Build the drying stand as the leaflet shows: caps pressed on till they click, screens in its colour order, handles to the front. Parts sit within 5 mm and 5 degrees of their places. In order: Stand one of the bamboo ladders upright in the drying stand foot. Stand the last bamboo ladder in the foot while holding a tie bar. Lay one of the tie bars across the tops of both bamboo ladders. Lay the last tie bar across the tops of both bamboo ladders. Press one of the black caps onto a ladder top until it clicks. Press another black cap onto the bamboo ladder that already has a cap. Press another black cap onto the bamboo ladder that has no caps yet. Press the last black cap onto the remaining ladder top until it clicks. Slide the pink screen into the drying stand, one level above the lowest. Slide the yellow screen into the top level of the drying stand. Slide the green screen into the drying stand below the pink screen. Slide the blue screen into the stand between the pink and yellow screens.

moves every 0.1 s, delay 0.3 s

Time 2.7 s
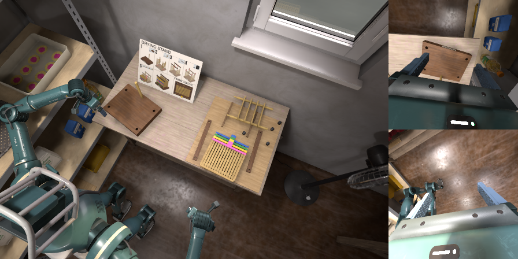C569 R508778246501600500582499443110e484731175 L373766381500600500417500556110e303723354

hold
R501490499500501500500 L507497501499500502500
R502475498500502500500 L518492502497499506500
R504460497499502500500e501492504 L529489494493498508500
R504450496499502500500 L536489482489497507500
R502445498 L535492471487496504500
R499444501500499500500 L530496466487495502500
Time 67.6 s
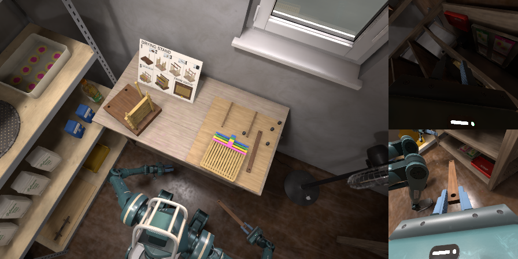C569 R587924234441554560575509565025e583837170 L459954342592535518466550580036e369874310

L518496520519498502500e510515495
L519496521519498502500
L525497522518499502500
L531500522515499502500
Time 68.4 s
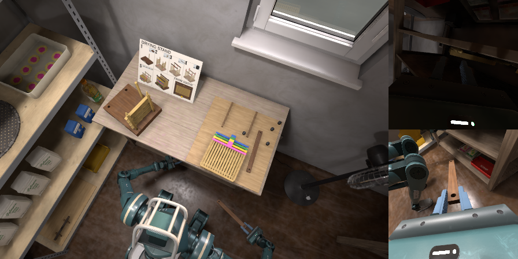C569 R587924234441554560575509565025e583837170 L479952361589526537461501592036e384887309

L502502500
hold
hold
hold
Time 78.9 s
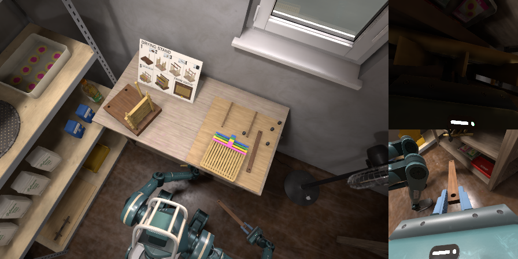C569 R587924234441554560575509565025e583837170 L501957368496553585400500495008e439891307

L499485494
L500486494
L500492497
hold
hold
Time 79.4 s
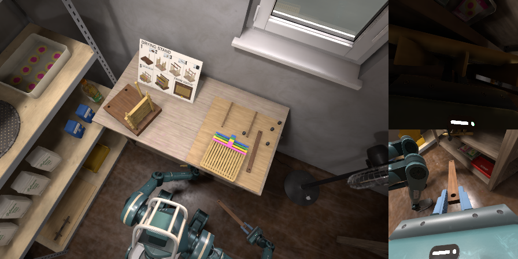C569 R587924234441554560575509565025e583837170 L501954367496553584400500496007e437891308

hold
hold
R493489494500502500500 L497498501502503500500
R485478487499503500500 L494497504505507499500
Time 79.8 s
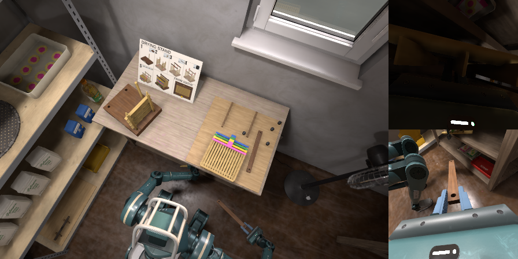C569 R587924234441554560575509565025e583837170 L501952366496553585400500495007e436890309

R476470480499504500500e471481458 L489495507508511499500
R470473477499505501500 L485493507509514500500
R465487475500506501500 L476490506508516501500
R464504475500506501500 L467488504506517501500e444487519
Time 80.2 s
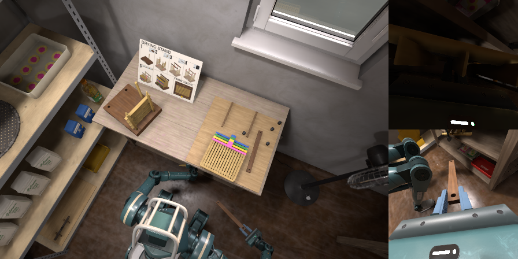C569 R581917229444555561578510562025e576832159 L498951368504548588400500504007e429891311

R469514480500505501500 L457485501503516503500e436479519
R479516486500503500500 L451483497499514505500e434473515
R489511493500501500500 L447483494494511507500e436468510
L446484492491508508500e441465506
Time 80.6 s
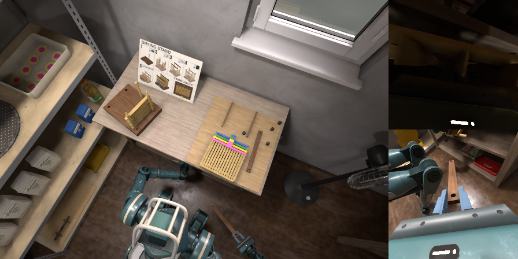C569 R568916220449555566583511555025e566826149 L486946369524541588404497528007e407886318

L446484489488505509500e447463502
R500500499 L446485487486502509500e451462497
L446484486485501510500e456460494
L447485485484500511500
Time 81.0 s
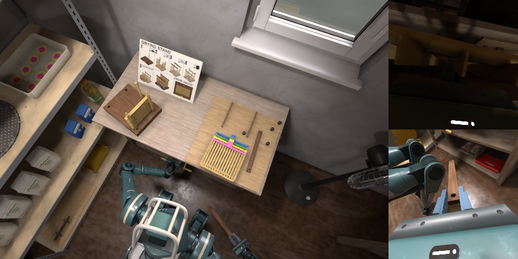C569 R565919218450555566583511554025e566827149 L466940366530551580409491540007e388875321

L446485484484499512500
L448485484484499511500
L450485483484500512500
L452485483484501512500
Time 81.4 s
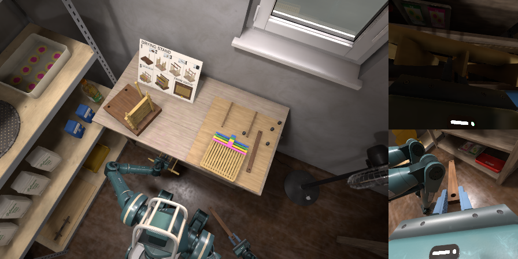C569 R565919218449555566583511554025e566827149 L441933359521574564411487544007e365855317

L454486483484503513500
L457486483485505513500
L464487483486508513500
L470489485488510512500
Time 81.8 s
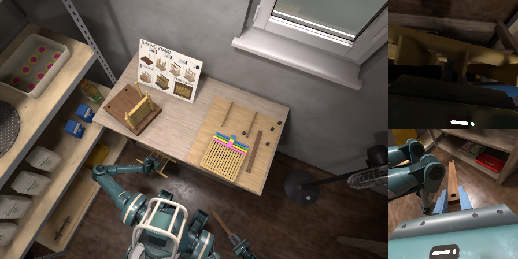C569 R565919218449555566583511554025e566827149 L423928353509587548414483548007e355846310

L480492487490512510500
L489494490493512508500
L497497493496510505500
L500498496498507503500
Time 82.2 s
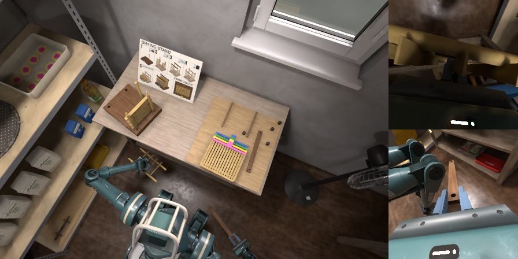C569 R565919218449555566583511554025e566827149 L409923346498595531424478561007e348838302

L501499498499505502500
hold
hold
hold
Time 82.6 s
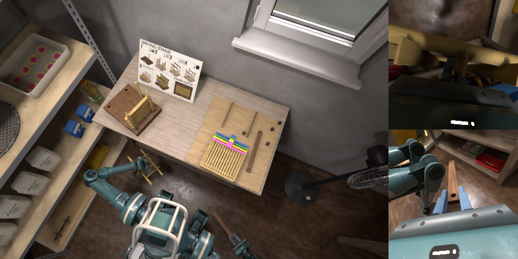C569 R565919218449555566583511554025e566827149 L408921343495596526435477573007e348837301

R500498500 L500499500
R500495500e499496499 L500496500e500495500
R500491500e499491499 L500491500e500490500
R500487500e500486500 L500486500e500485500
R500483500e500482500 L500482500e500482500
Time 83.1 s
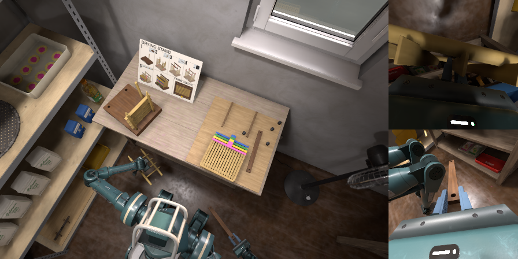C569 R565919218449555566583511554025e566826149 L408921343495596526436477573007e348837301

R500478500e499478499 L500477500e500478499
R500473500e498474499 L500473500e499476499
R500471500e497473498 L500471500e499476498
R500475500e498476499 L500475500e499477499
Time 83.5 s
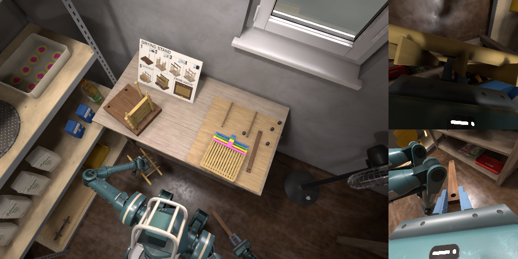C569 R565912218450555566583511554025e565819148 L408915343495596526436477573007e348830301

R500478501e500478500 L500477500e500478500
R500479501e500478500 L500479500e500478500
R500478500e500478500 L500478500e500478500
R500477500e499477499 L500477500e500478500
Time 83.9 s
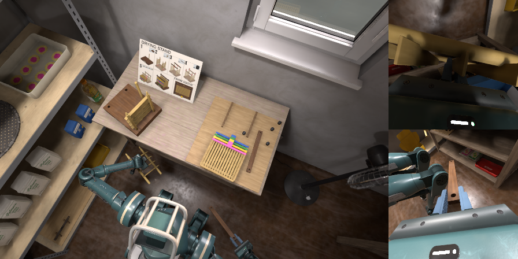C569 R565902218450555566583511554025e565811148 L408905343495596526436477573007e347822301

R500479500e500478500 L500478500e500478500
R499478500e500478500 L500478500e500478500
R500479500e500478500 L501478500e500478500
R500478500e499477500 L501477500e500478500
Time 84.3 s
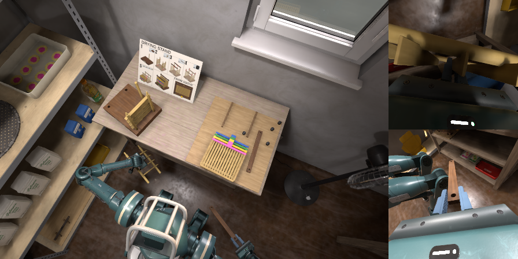C569 R565892218450555566583511554025e565800148 L408895343495596526436477573007e347811301

R500479500e500478500 L500478500e500478500
R500478500e500477500 L500478500e500478500
R500477500e499477500 L500478500e500478499
R500478500e500478500 L500479500e500479500
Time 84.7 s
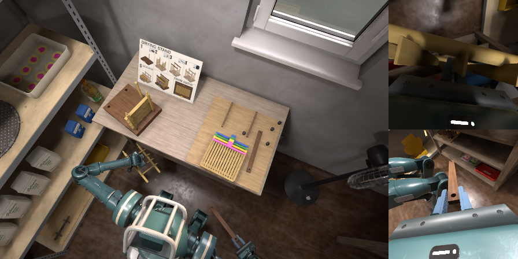C569 R565883218450555566583511554025e565791148 L408885343495596526436477573007e347802301

R500479500e499479499 L500479499e500479500
R500480500e500479500 L500479500e500478500
R500478500e500478500 L500477500e500478500
R500479500e500478500 L500479500e500478500
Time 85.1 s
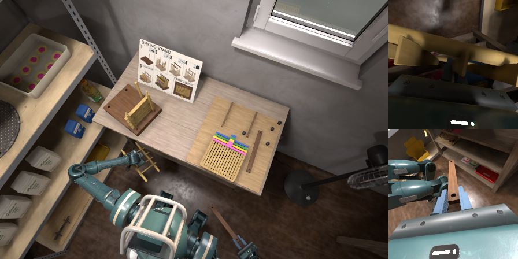C569 R565874218449555566583511554025e565782148 L408877343495596526436477573007e347793301

R500478500e499478500 L500478500e500478499
R500478500e499478500 L500477500e500478500
R500478500e500478500 L500478500e500478499
R500479500e500479500 L500479499e500479500
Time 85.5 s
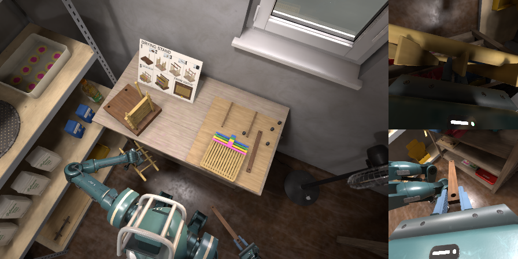C569 R565865218450555566583511554025e565773148 L408868343495596526436477573007e347784301

R500483500e501481501 L500483500e501480501
R500487500e503484502 L500486500e501482502
R500491500e502489502 L500491500e501488501
hold
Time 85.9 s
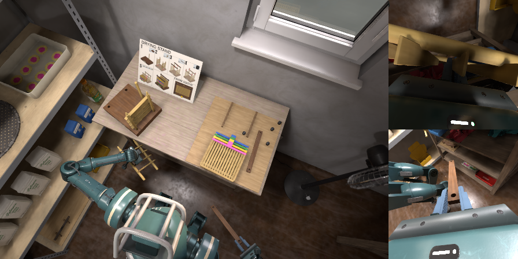C569 R565857218449555566583511554025e565766148 L408860343495596526436477573007e347777301

R500499500
hold
hold
hold
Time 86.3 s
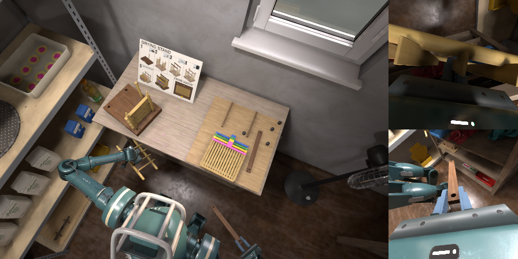C569 R565854218449555566583511554025e566762149 L408856343495596526436477573007e348772302

B501501501
B502504509
B503510523
B505517541
B507523555
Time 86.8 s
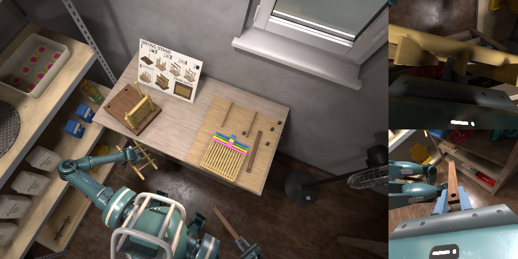C569 R565854219449555566583511555025e566761150 L407856343495596526435477572007e347772301

B508528566
B508530571
B508530571
B507528566
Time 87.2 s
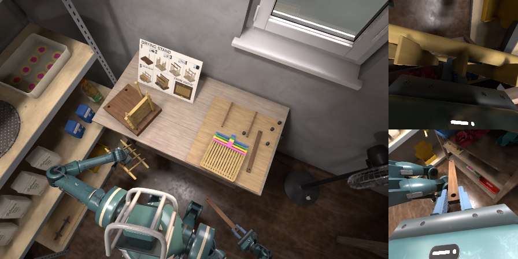C569 R559854237441555559576511565025e568762165 L387856341492596525427477564007e336772294

B506525558
B505518544
R501500499500501500500 B504511529
hold
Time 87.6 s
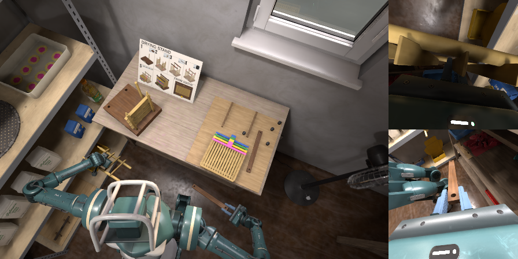C569 R542854267430555545560511579025e567762203 L352856332487596523415477547007e310772272

hold
hold
hold
hold
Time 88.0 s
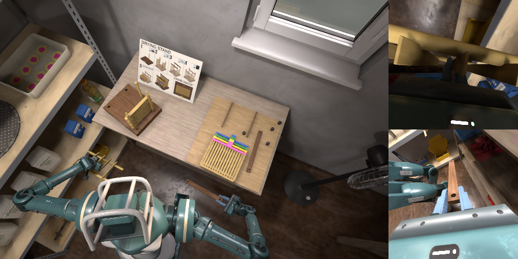C569 R538854274428555542556511582025e566761210 L345856329485596522412477542007e306772267

hold
L499490510504502498500
L498478522508505496500
L498466532511508495500
L500459536514509496500
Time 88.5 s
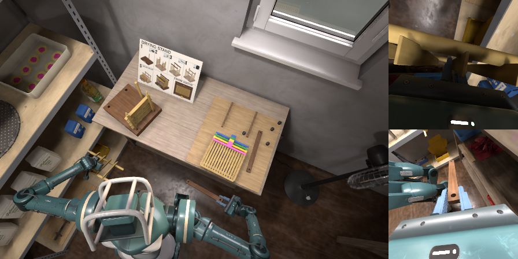C569 R538854274428555542556511582025e566761210 L345856329486596522412477543007e306772266

L502453537515510497500
L504449535516511498500
L506446531515510501500
L510445525515509503500
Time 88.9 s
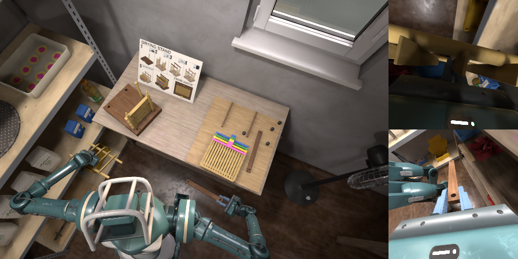C569 R538854274428555542556511582025e566761210 L345844340494593537415476547007e305770263

L513443520514509505500
L515443516513509507500
L518443513513508510500
L520445512513507512500
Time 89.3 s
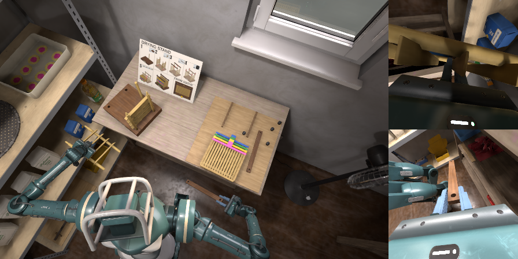C569 R538854274428555542556511582025e566761210 L348819354500581558424462553007e305768260

L520451517514507513500
L519458524514507512500
L518466532514507512500
Re500500501 L518471538515508512500e509498532
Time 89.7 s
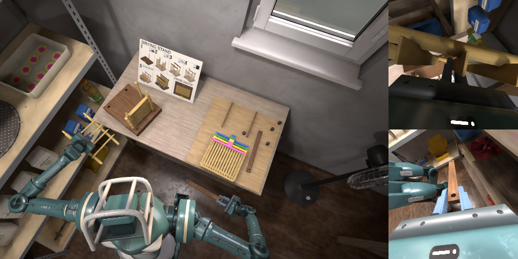C569 R538854274428555542556511582025e566761210 L354799359497571571436445553007e305768265

L517478542515508512500
L515481545516508512500
L515487547515508511500
L515489550515508511500
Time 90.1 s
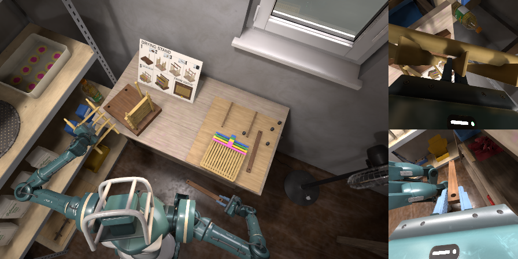C569 R538854274428555542556511582025e566761210 L363782373494552585455422544007e309768281

L514492552515508511500
L514494554515508511500
L513497555515508511500e520509529
L513499557516508511500e523509530
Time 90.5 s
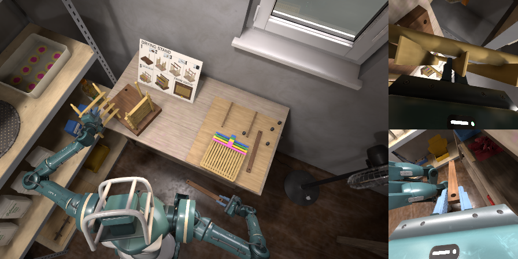C569 R538854274428555542556511582025e566761210 L369776394497531595473408530007e315770294

L513503556515508510500
L512508552513507509500
L507517535509505507500
L503523517
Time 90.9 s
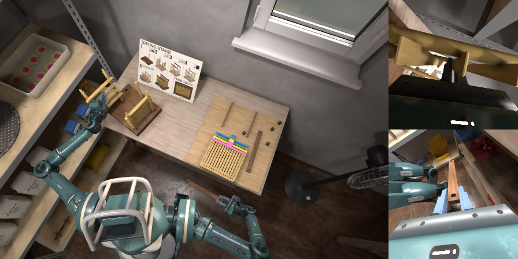C569 R538854274428555542556511582025e566761210 L375775417505510599491401510007e325775306

L500519505502501501500
L500509502
hold
hold
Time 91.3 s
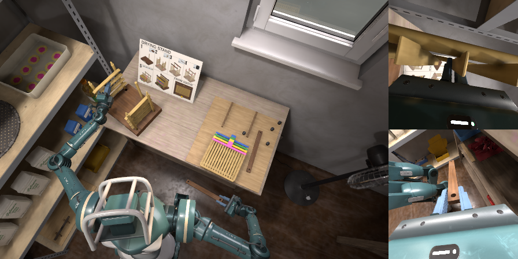C569 R538854274428555542556511582025e566761210 L378781429510500599499400500007e331782311

hold
L500500500
hold
L501500500
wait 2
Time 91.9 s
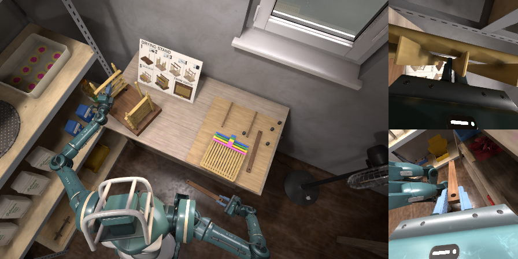C569 R538854274428555542556511582025e566761210 L378783430511499599500400499007e331783311

hold
L499503501
L498506502500499500500
L498508501
L499507500
L500509500
L500512500
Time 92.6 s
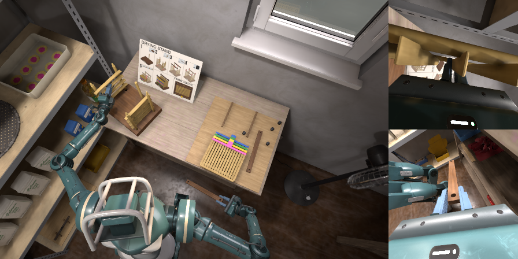C569 R538854274428555542556511582025e566761210 L377785430510499599500400499007e332784312

L500516500
L500518500
L500515500
L500510500
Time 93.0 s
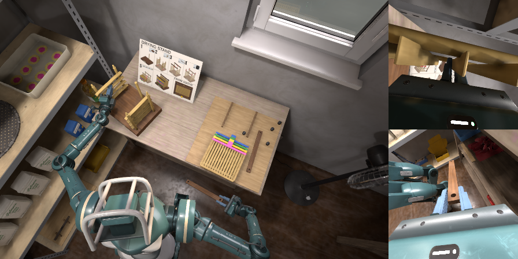C569 R538854274428555542556511582025e566761210 L377788430510499600500400500007e332786311

L500505500
L500504500
hold
hold
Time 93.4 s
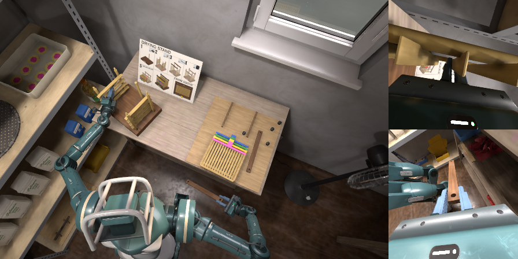C569 R538854274428555542556511582025e566761210 L377795430510499600500400499007e334790311

R500500500 L500501500500500500515
hold
hold
hold
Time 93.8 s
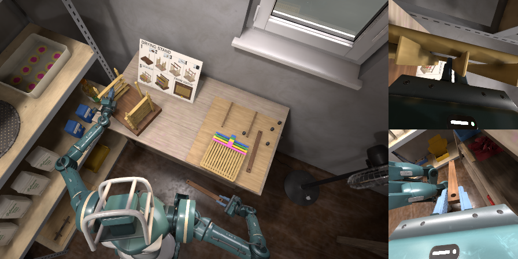C569 R538854274428555542556511582025e566761210 L377795430510500600500400500008e334790311

hold
hold
R505487503502499501500 L502500483e489496492
R509473507504498502500 L505501466e480495483
R511459511506497502500 L505503452499500500500
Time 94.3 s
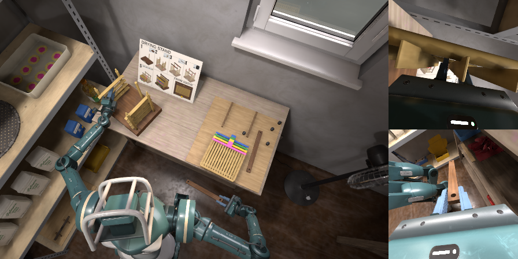C569 R538854274428555542556511582025e566761210 L377795430510499600500400500022e334790311

R511451515506496503500e492491488 L505508447497500502500
R507446519506495505500 L501520446494500506500
R502444521507496506500 L497530449492501509500
R494446524506496506500 L494538452490501510500
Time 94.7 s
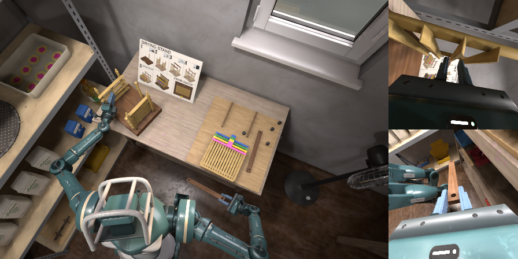C569 R542841277426552543553507584025e563757206 L379796416510501600500400501022e324788302

R488448526505497507500e499499499 L493539453489501511500
R480450528503497508500e501501501 L493541454489501512500
R475454529502497508500e504504505 L493541455490501511500
R469458530501498507500 L492542455489501511500
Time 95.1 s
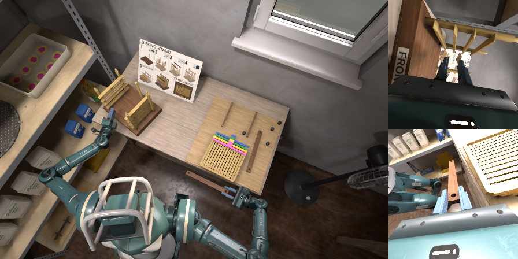C569 R543821284420544542548504588025e562755205 L378807398510511599510401510022e318787294

R466462531501498507500 L492542455489501511500
R464466533501499507500 L492542457489501511500
R464470535501500506500 L492543458490501511500
R463473537501501505500 L491545459490501511500
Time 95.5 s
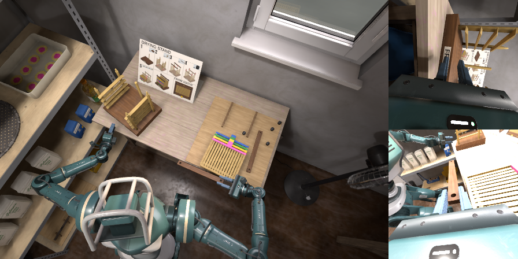C569 R532802296415535539544506590025e563756207 L375824378508528596526407525022e312785284

R463475538501501504500 L490547460489501510500
R463477540501502503500 L490547463489501510500e499503497
R463478542502502503500 L490549464489501510500
R463479542502503502500 L490549466490502509500
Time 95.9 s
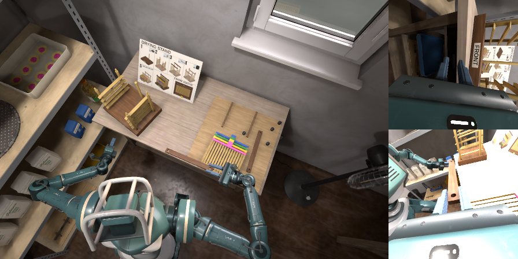C569 R517789310412527539542509590025e568759216 L372842360504543590541417538022e310785279

R464481543502503502500 L489550465490502509500
R464481543502503502500 L489547463491502508500
R464482544502503501500 L490546460491503507500
R463482544502503501500 L490544458492503506500
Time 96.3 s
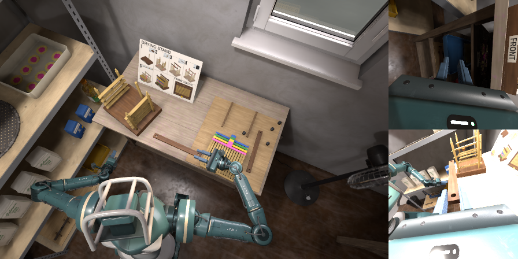C569 R502780327412524541544509589025e573765233 L368862345499556583553430548022e311788278

R463483545502503501500e489506560 L491542456492503506500
R463485545502504500500e485499557 L492539455493503505500
R463485546502504500500e480493557 L491538454493503505500
R464486546502504500500e476491554 L491537453493503504500
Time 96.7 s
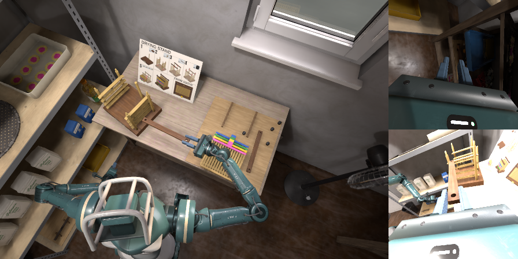C569 R485771346413521545547508588025e571774263 L363883327495566575562444554022e312796276

R465486546502504500500 L493535453493503504500e507517497
R464486546502504499500 L494529458494503503500
R464487545502504499500 L495523466496502502500
R465488546502504499500 L496518473497501502500
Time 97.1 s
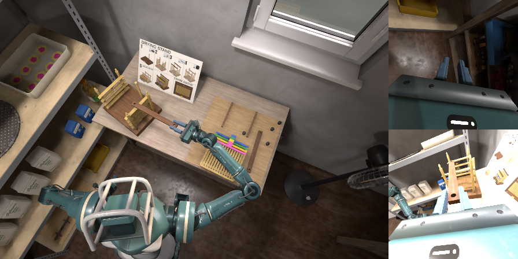C569 R469764365415519549551506586025e562770285 L359899308494573568568454556022e315803274

R465488547502505499500 L497513480498501502500
R465489547502505499500 L498507490
R465489547503505499500
R466491546503504499500 L500500500
